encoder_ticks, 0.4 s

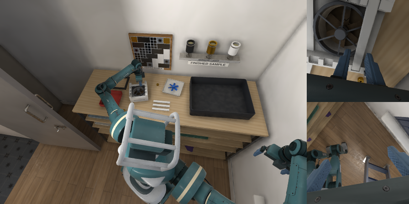R joints -2 117 18 98 119 -100 16, 362 -441 283, 0 0 -100, 0 -100 0, 110. L joints 80 79 -74 89 -92 97 -34, 427 498 100, 0 0 -100, 69 72 0, 28. Torso joints 367. Base. Camera -67 -175 1055, 37 41 -84, 66 -75 -7
2024,3377,2257,3162,3404,905,2225,110,2961,2942,1208,3056,1003,3147,1658,28,367,0,0,2048

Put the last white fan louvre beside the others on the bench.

2024,3377,2257,3162,3404,905,2225,110,2957,2946,1207,3050,999,3141,1651,28,367,0,0,2048
